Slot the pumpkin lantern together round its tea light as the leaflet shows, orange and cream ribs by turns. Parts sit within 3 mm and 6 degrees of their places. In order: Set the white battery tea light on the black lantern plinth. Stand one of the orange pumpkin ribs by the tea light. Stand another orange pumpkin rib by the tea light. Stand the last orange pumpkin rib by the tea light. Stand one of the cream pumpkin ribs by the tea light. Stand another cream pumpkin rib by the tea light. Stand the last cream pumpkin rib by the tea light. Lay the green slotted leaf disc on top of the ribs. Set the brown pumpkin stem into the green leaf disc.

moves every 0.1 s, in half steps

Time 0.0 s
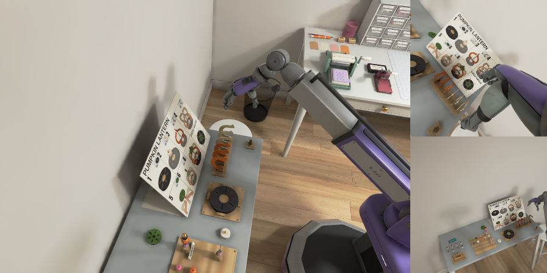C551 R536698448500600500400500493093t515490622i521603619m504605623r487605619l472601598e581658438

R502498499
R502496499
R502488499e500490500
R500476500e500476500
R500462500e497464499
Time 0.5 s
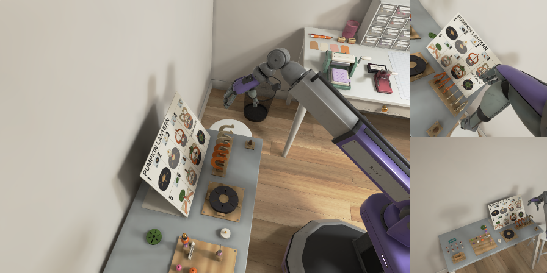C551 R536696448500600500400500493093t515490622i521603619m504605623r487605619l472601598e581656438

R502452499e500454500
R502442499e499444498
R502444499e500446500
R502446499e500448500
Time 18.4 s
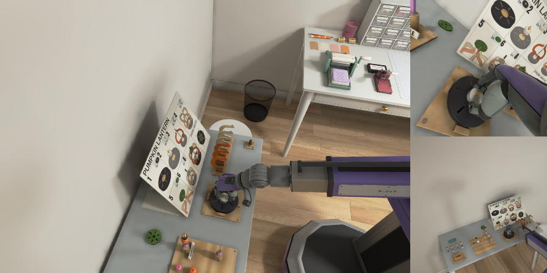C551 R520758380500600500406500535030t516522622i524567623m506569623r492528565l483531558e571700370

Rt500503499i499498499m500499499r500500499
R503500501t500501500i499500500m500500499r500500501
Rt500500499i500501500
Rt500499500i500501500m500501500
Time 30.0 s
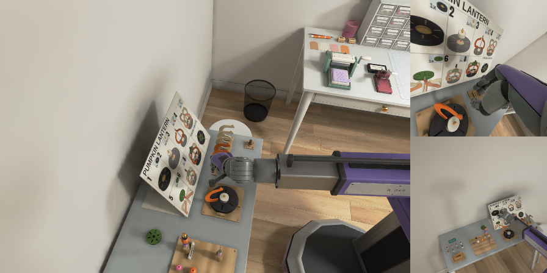C551 R513726391497600504465495593016t515533622i523564623m507563623r492530573l482530566e552676362

R518496609499536498500r500501503l501501502
R517512607499538498500r500501503l501501502
R517524600497538499500
R515538589497538499500r500500502l500501502
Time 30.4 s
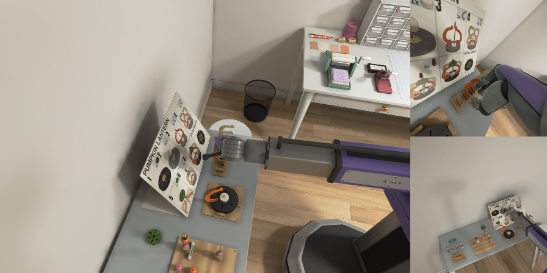C551 R516728411499600502490498599015t515533622i523563623m506563623r492532577l482531569e547677378

R514544576497538499500
R511542556497538499500
R508536540498536501500l500501501
R505534520500526500500
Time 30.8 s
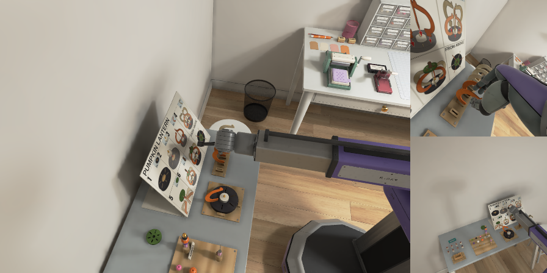C551 R518736423499600500515500599015t515533622i523563623m506563623r492531578l482532570e542683388

R504530510500516500500
R501518502
hold
R502500499
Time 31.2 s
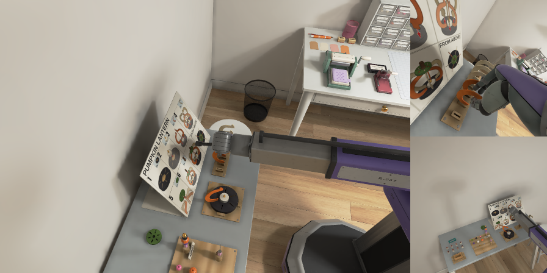C551 R518741424500600500522500598015t515533622i523563623m506563623r492531578l481532570e540687390

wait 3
Rt500502500i500498500m500498500
R502498499499500498500t500505500i500494499m500495500
Rt500505500
Rt500505500i500496499m500495500
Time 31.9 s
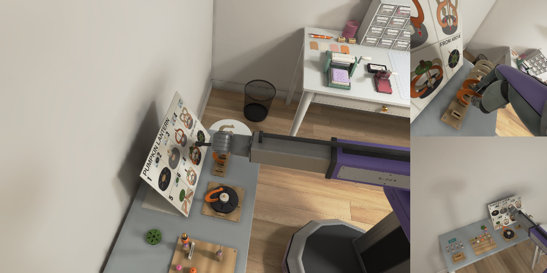C551 R518741424500600500522500598007t515537622i523558622m506559623r492531578l481532570e539687390

Rt500505500i500496499m500495500
Rt500504500m500495500
Rt500501500i500497499m500495500
Rt500504498i499500500m500499499
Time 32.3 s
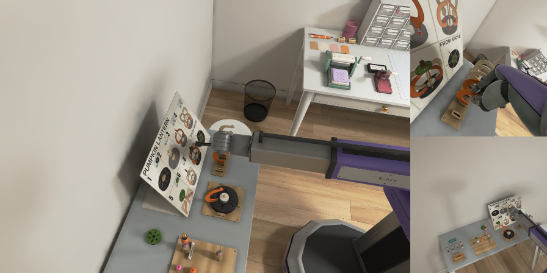C551 R518741424500600500522500598001t515539623i524554621m506554624r492531578l481532570e539687390

Rt501511495i499498499m500497497r500499497l501500498
Rt502516493i499495499m500494496r500499496l502499496
Ri499494498m499492496r500499496
Ri499493498r500499496l502499496
Rr500499496l501499496
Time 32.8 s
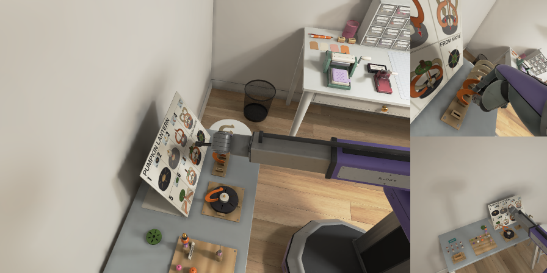C551 R518741424500600500522500598000t515541621i523555621m506555622r492530574l483531566e539687390

Ri499494498r500499496l501499496
R503494501t502512495i499495499m500494497r500499496l501500496
R503484501t501511496i499496499r500499496l501500496
R503474501500498500500t501509496i499497499m500495498r500499496
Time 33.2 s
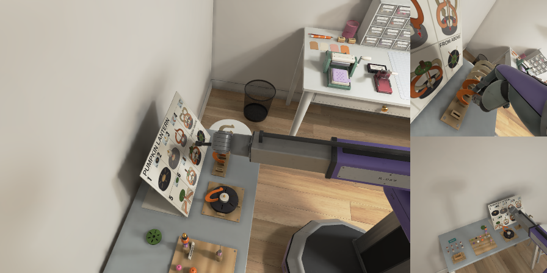C551 R518740424500600500522500598000t515541622i524554621m506554622r492529570l483530561e540686390

R502470499500486500500m500496498r500499496l500500497
R501472497500474500500t501508496i499498499r500500496
R501474494500466500500t501508497
R502476492501462502500r500500497
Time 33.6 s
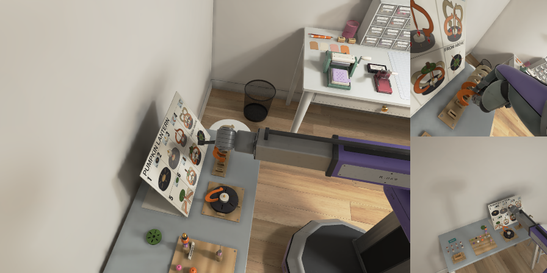C551 R518735424501600500508500600000t515540621i523555621m506554622r492528566l483530557e543682389

R503478489501460502500t501507498m500497499r500501498
R503478486500458500500
R504476483500458500500l501501501
R502474480500458500500
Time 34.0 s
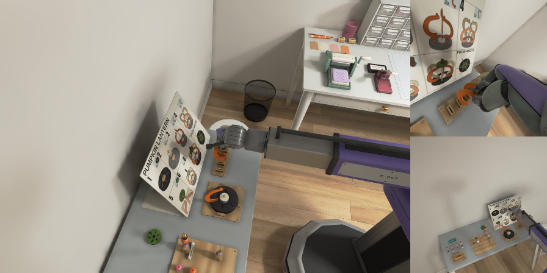C551 R518731421501600500483500599000t515540622i523555621m506555623r492529565l483531557e551678388

R502476477501460502500l501500502
R503478475501460502500r499500499
R507478472498460501500
R507478470498458501500
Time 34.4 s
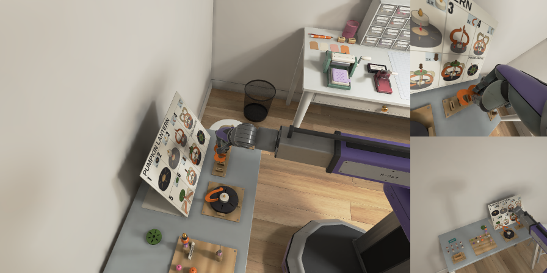C551 R519726416501600501453500588000t515540622i523555621m506555623r492529565l483531558e559675386

R506480468498460501500
R505482466500458500500
R507486465500460500500
R507488463498460501500
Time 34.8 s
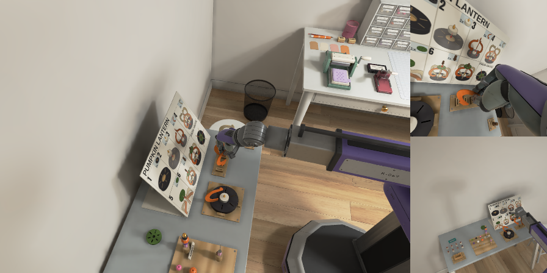C551 R519723409501600501431500572000t515540622i523555621m506555623r492529565l483531558e565672384

R509492461498460501500
R509492461498458501500
R508496460500458500500
R510498459498460501500
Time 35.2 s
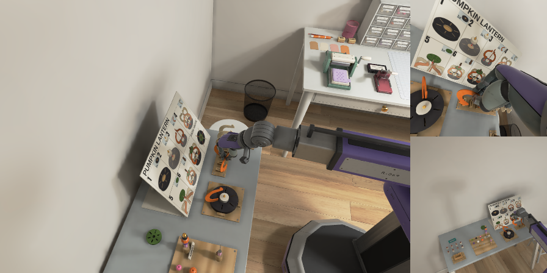C551 R521722402500600501413500550000t515540622i523555621m506555623r492529565l483531558e571671383

R510500459498460501500
R513502459498460501500
R511506458499458498500
R511508458499458498500
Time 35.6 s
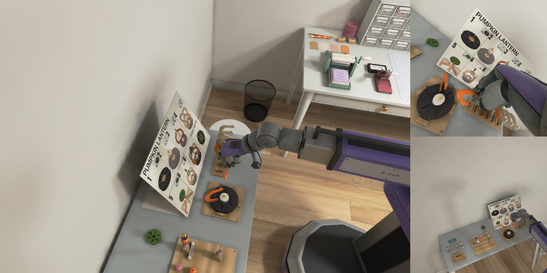C551 R523722394500600501404499528000t515540622i523555621m506555623r492529565l483531558e575671382

R511510460497458499500
R511512460498460501500
R512514462497458499500
R512514462497458499500i500499499
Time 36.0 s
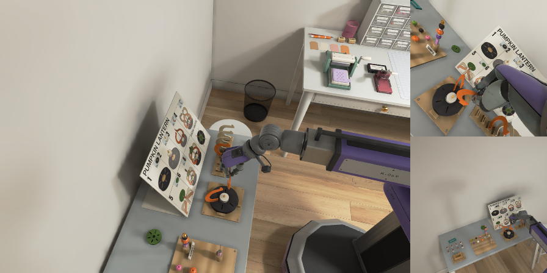C551 R525725385500600501400500496000t515540622i523555621m506555623r492529565l483531558e577673382

R511514465497460499500
R511516468500460500500
R510518470500460500500
R508518471497458499500t500506498
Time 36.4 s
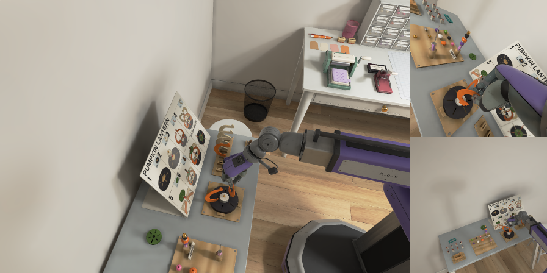C551 R527728378499600502405500468000t515541622i523555621m506555623r492529565l483531558e576676383

R508516474497458499500
R508514479499458498500
R507512484499460498500
R506510487499460498500
